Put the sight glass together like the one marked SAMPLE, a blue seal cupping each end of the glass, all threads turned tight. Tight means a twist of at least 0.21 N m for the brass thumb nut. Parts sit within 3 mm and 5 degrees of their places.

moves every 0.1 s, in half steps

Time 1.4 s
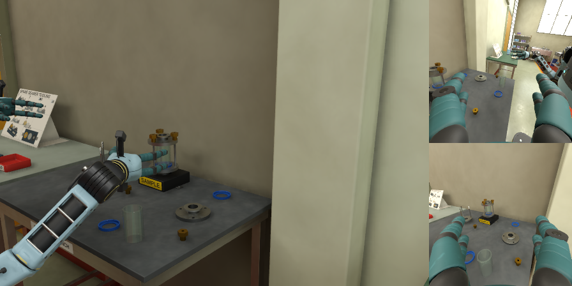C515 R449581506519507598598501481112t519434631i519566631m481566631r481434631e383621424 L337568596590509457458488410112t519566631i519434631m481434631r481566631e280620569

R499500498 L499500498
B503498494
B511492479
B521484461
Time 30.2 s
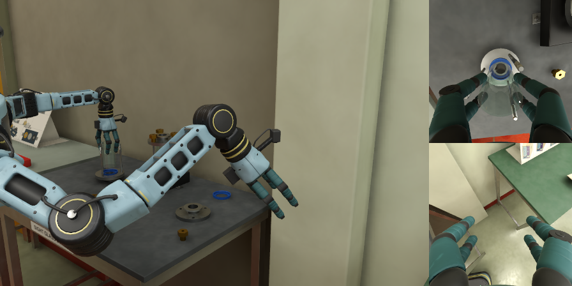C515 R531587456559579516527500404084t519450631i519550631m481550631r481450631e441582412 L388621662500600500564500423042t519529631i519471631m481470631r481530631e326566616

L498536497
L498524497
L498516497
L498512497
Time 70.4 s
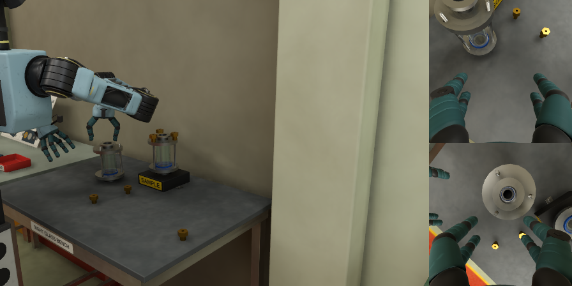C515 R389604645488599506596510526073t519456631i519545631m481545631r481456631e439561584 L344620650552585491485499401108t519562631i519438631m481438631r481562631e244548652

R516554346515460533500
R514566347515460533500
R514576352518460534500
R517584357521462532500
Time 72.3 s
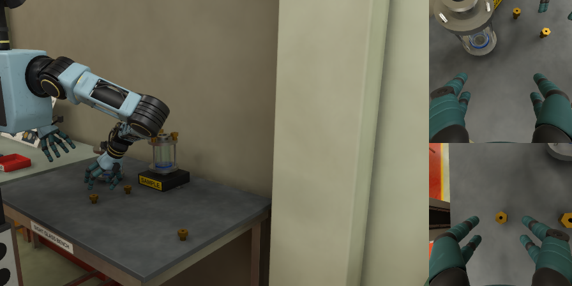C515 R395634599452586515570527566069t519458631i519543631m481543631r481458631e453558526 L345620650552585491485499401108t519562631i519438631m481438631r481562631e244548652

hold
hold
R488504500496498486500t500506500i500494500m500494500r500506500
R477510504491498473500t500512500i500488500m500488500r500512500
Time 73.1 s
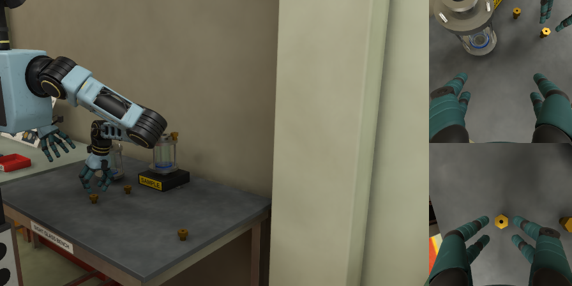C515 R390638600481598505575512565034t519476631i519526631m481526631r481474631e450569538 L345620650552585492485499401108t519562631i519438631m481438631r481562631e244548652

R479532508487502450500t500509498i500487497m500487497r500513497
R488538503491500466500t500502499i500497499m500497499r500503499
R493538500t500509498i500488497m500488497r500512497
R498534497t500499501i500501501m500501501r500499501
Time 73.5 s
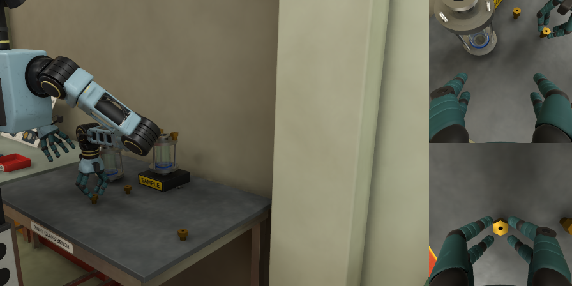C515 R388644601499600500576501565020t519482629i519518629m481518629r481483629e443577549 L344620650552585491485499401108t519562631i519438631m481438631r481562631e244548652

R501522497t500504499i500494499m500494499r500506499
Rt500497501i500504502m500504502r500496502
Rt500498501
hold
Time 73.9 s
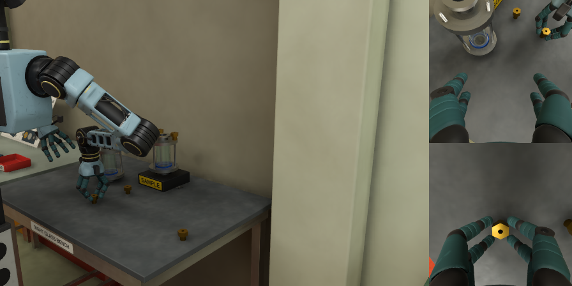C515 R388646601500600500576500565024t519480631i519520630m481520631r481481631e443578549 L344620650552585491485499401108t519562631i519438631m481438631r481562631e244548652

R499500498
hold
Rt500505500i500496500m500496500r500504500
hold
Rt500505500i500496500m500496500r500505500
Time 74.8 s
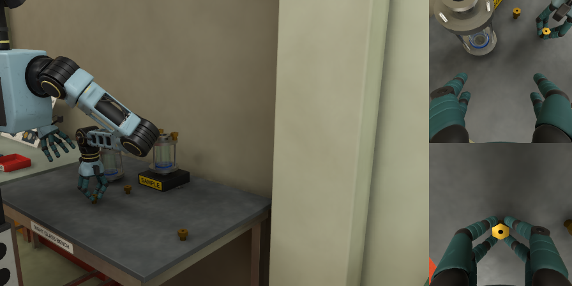C515 R388646601500600500576500565008t519489631i519513631m481513631r481488631e443578549 L344620650552585491485499401108t519562631i519438631m481438631r481562631e244548652

Rt500505500i500496500m500496500
Rt500505500i500496500m500496500r500505500
Rt500505500i500496500m500495500r500505500
Ri500501500m500495500r500500499
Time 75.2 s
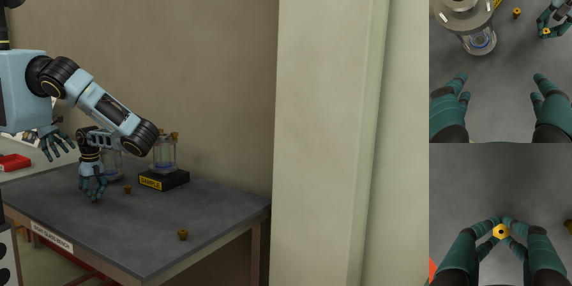C515 R388646601500600500576500565001t519493632i519510631m481510631r481491632e443578549 L344620650552585491485499401108t519562631i519438631m481438631r481562631e244548652

Ri500501500m500494500r500499500
Ri500498499m500498499r500502499
Rt500505498i500492498m500494497r500508498
Rt499508496i500488495m500489494r500513495
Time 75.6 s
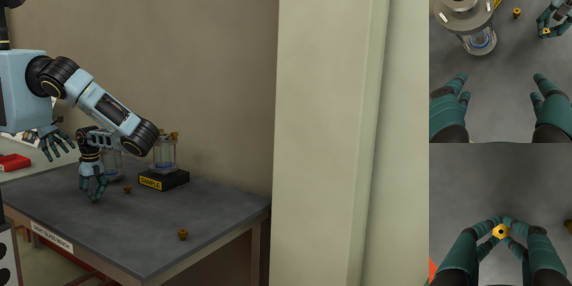C515 R388646601500600500576500565000t519495631i519510631m481509631r481492631e443578549 L344620650552585491485499401108t519562631i519438631m481438631r481562631e244548652

Rt499509495i500486494m500486493r500515493
R501488497m500487494r500513494
R502468499
R506440506500492500500
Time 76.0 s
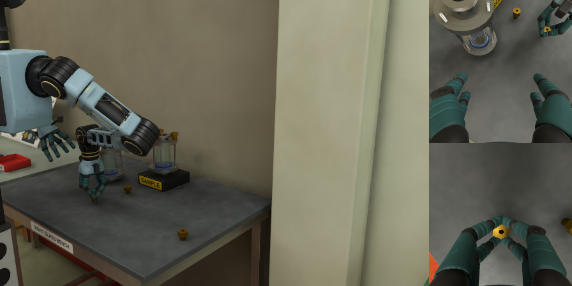C515 R388643601500600500576500565000t519497630i519509630m481508631r481494631e443578549 L344620650552585491485499401108t519562631i519438631m481438631r481562631e244548652

R515410517500480500500
R526388540500466500500
R537378566500452500500
R543380593499440498500
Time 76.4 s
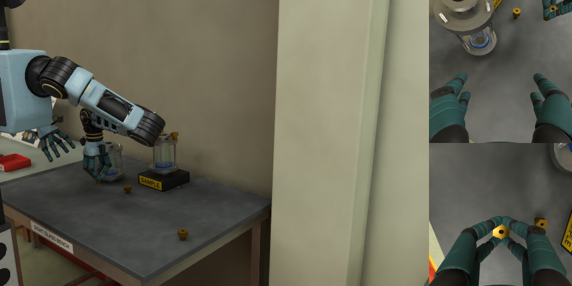C515 R393627608500600500563500578000t519497630i519509630m481508631r481494631e447572553 L344620650552585492485500401108t519562631i519438631m481438631r481562631e244548652

R544386613499434498500
R539396628500434500500
R532406639500434500500
R524416646500434500500
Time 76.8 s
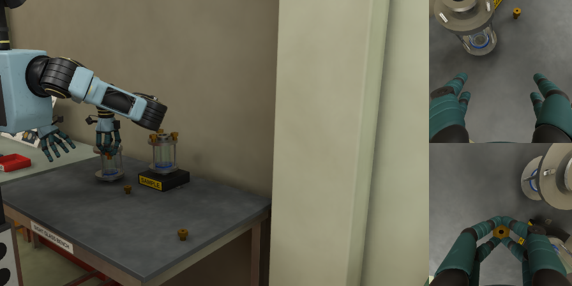C515 R399611629500600499530501595000t519497630i519509630m481508631r481494631e447564568 L345620650552585492485500401108t519562631i519438631m481438631r481562631e244548652

R518426652502432499500
R510440650502436499500
R503456647503442501500
R500476626503454501500
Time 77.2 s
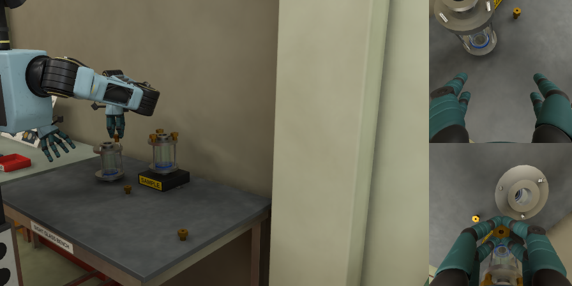C515 R400601653500600498496502600000t519497630i519509630m481508631r481494631e439556586 L344620650552585492485499401108t519562631i519438631m481438631r481562631e244548652

R497498597504470500500
R497516562
R498528532
R502528511503498498500
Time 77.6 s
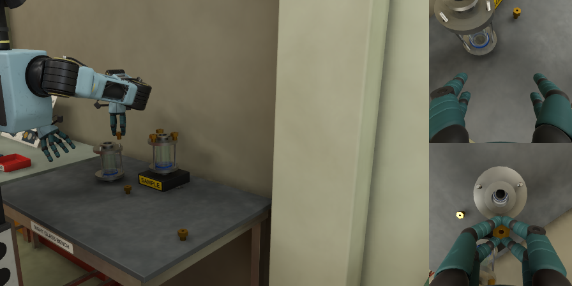C515 R400604664500600499486501599000t519497630i519509630m481508631r481494631e432553594 L344620650552585491485499401108t519562631i519438631m481438631r481562631e244548652

hold
hold
R501502497
hold
hold
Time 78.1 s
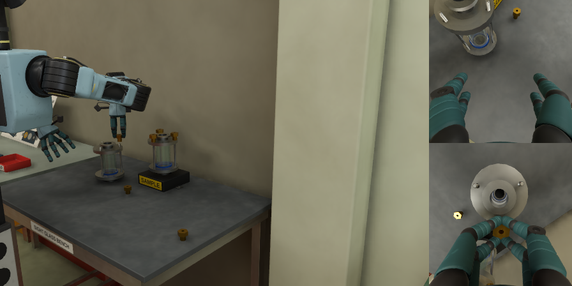C515 R400605664500600500486500599000t519497630i519509630m481508631r481494631e431554594 L344620650552585491485499401108t519562631i519438631m481438631r481562631e244548652

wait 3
R501500495
hold
hold
R502498496
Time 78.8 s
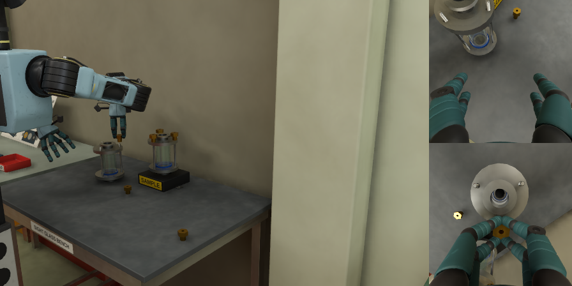C515 R400606664500600500486500599000t519497630i519509630m481508631r481494631e432554594 L344620650552585491485499401108t519562631i519438631m481438631r481562631e244547652

hold
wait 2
R500502496
R500506496
R500510496e496512498
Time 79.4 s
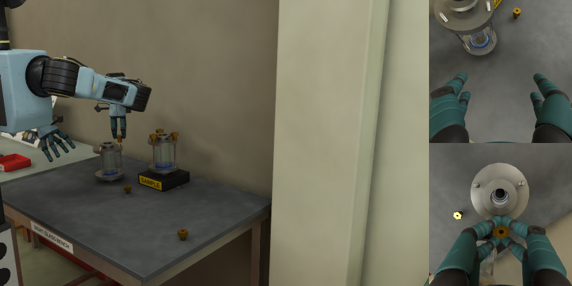C515 R400606664500600500486500599000t519497630i519509630m481508631r481494631e432554594 L344620650552585491485499401108t519562631i519438631m481438631r481562631e244548652

R501510497
R501510497
R501510497
R502510496
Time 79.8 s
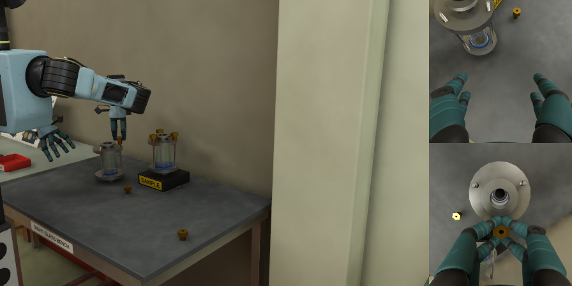C515 R400608664500600500486500599000t519497630i519509630m481508631r481494631e431556594 L344620650552585491485499401108t519562631i519438631m481438631r481562631e244548652

R501512495
R502512496
R501510497
hold
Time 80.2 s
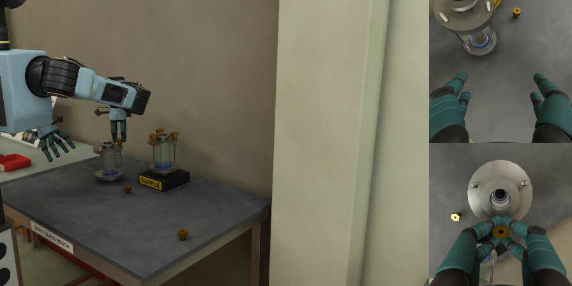C515 R400610664500600500486500599000t519496630i519508630m481507630r481494631e431557594 L344620650552585491485499401108t519562631i519438631m481438631r481562631e244548652

hold
hold
R501502497500516500500t499509496i500486493m500487493r500514493
R501502497500536500500t499511494i500483491m500483491r500517491
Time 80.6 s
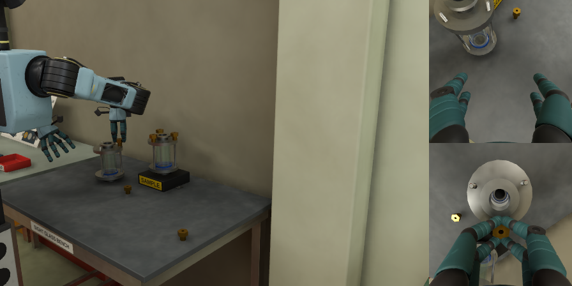C515 R400610664500600500490500599000t519497630i519508630m481507630r481494630e431557594 L344620650552585491485499401108t519562631i519438631m481438631r481562631e244548652

R502502496500572500500i500482491r500518490
R502500496501604502500
R502500496501628502500
R503500498500640500500e489522497
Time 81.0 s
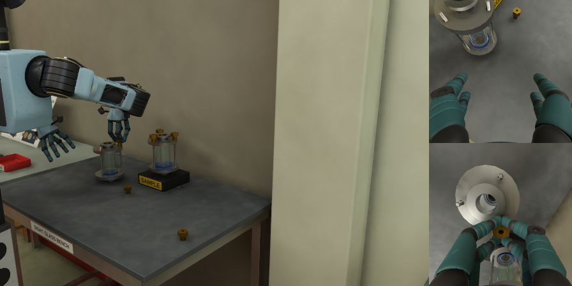C515 R400610664500600500544500590000t519497630i519508630m481506630r481495630e431558593 L344620650552585491485499401108t519562631i519438631m481438631r481562631e244548652

R503500498500644500500
R502500496500644500500
R502500496502644499500
R502500496502642499500
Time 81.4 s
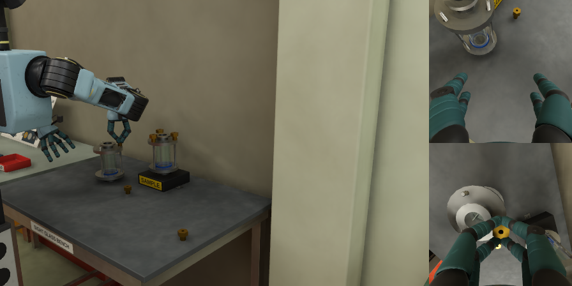C515 R400610664500600500595500532000t519497630i519507630m481506630r481494630e429562593 L344620650552585491485499401108t519562631i519438631m481438631r481562631e244548652

R502500496502642499500e483524499
R502500496500642500500
R502500496500644500500
R502500496500644500500
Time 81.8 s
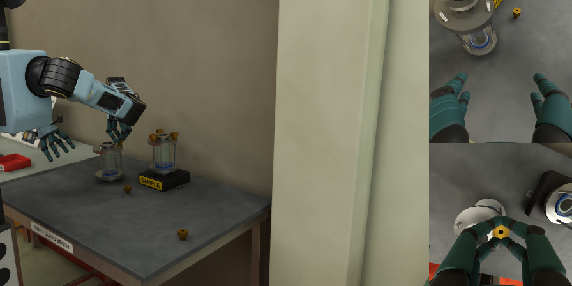C515 R400610664500600500589500455000t519497630i519507630m481506630r481494630e426565593 L344620650552585491485499401108t519562631i519438631m481438631r481562631e244548652

R502500496500644500500
R502500496502642499500e490512499
R502500496502642499500
R502500496500642500500e498500501
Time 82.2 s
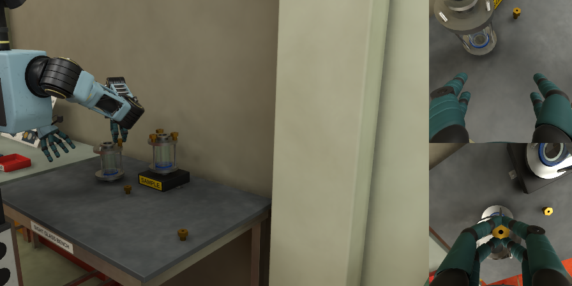C515 R400610664500600500531500405000t519497630i519507630m481506630r481494630e425568592 L344620650552585491485499401108t519562631i519438631m481438631r481562631e244548652

R502500496500644500500
R501500495500644500500e501496502
R501500495500644500500
R501500495500642500500e501496502
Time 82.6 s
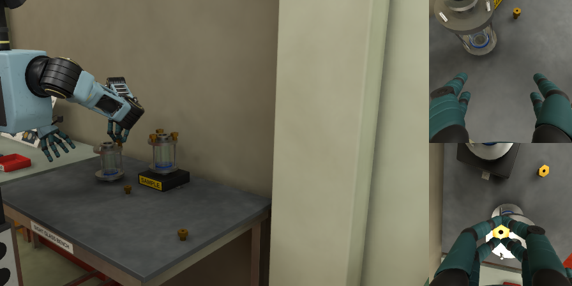C515 R400610664500600500454500411000t519497630i519507630m481506630r481494630e424568592 L344620650552585491485499401108t519562631i519438631m481438631r481562631e244548652

R501500495500642500500
R501498495500642500500e499496503
R500498496500642500500
R500498496500644500500e499496503
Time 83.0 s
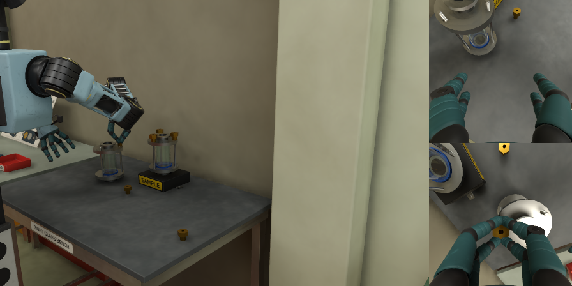C515 R400610664500600500404500470000t519497630i519507630m481506630r481494630e424568592 L344620650552585491485499401108t519562631i519438631m481438631r481562631e244548652

R500500496500644500500
R501498497500644500500e495502503
R501498497501642502500
R501498497501636502500
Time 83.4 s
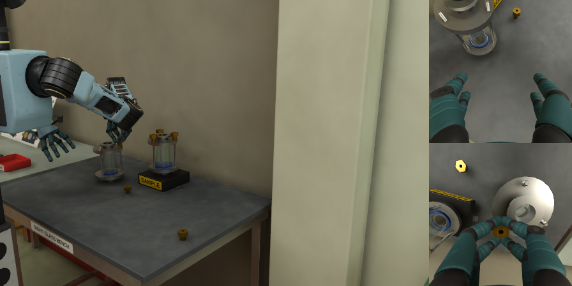C515 R400610664500600500412500547000t519497630i519507630m481506630r481495630e423569592 L344620650552585491485499401108t519562631i519438631m481438631r481562631e244548652

R501498497500598500500
R501498497500556500500
hold
hold
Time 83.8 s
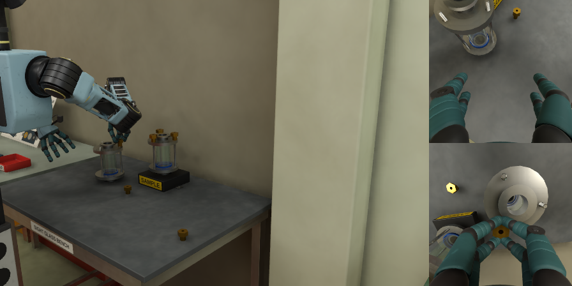C515 R400610664500600500433500574000t519497630i519507630m481506630r481494630e422571592 L344620650552585491485499401108t519562631i519438631m481438631r481562631e244548652

hold
hold
Rt499509495i500486492m500486492r500515492 L513508502502496492500
Rt499499499i500496497m500496497r500504497 L526516508502492485500
R501496497500498500500t499488501i500507500m500508500r500492500 L536524514504486472500
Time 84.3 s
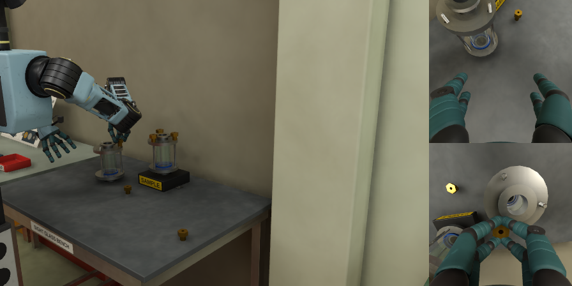C515 R400610664500600500433500574000t520496630i519508630m481507630r481494630e422571592 L346621651555583493486501401108t519562631i519438631m481438631r481562631e244549652

R501496497500492500500t499485501i500511501m500512501r500487501 L541528515504482460500
R501496497500472500500t499485501i500512501m500513501r500487501 L543528514505480453500
R501498497500446500500i500509501m500509501 L544528511504480449500
R501498497500410500500t500498500i500503500m500503500r500497500 L546528510503480447500
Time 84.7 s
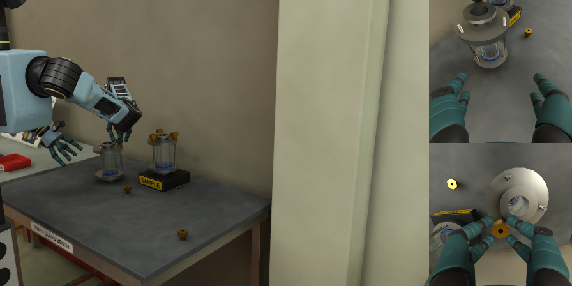C515 R400610664500600500424500565023t518480631i519519631m481519631r481481631e422570592 L353625654572569501497505400108t519562631i519438631m481438631r481562631e245554650

R501498497500382500500 L547528509502482445500
R501498497500362500500t500502500i500499500m500499500 L547528509500484444500
R501498497500354500500 L547528512500484444500
R501498497498352501500 L545528513498482445500e526610422
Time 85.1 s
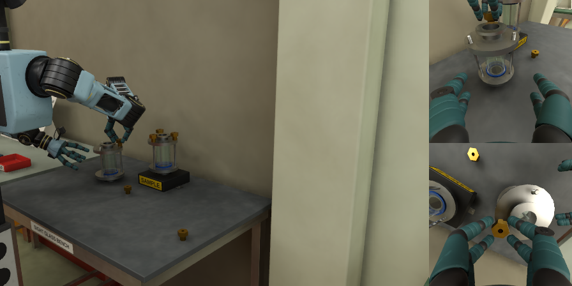C515 R400610664500600500400500501022t519481631i519519631m481519631r481481631e426566592 L362629656589545508507504400108t519562631i519438631m481438631r481562631e246569642

R502498496498350501500 L548526514499482447500e540596439
R502500496500350500500 L559524516500484456500e559576467
R502500496500350500500 L571520518501488467500e572560492
R501500497500350500500 L574516514e572544508
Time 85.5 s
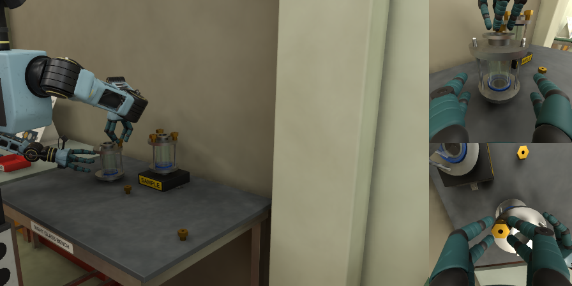C515 R400610664500600500432500427021t518482631i519519631m481519631r481481631e428562593 L371633659597521515515500401108t519562631i519438631m481438631r481562631e254582635

R501498497500350500500 L567512511e565530515
R501498497500350500500 L555508507
R500498496500350500500 L543506505
R500498496500350500500 L532504502
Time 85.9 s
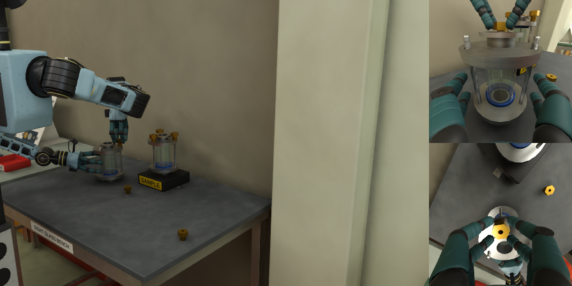C515 R400610664501600500508500400021t518482631i519519631m481519631r481481631e430559593 L381635661597517516516500401108t519562631i519438631m481438631r481562631e263586637

R498498497500350500500e504486502 L523502500
R501498497500350500500 L514502501
R499498498500350500500
R501498497500350500500 L502500499
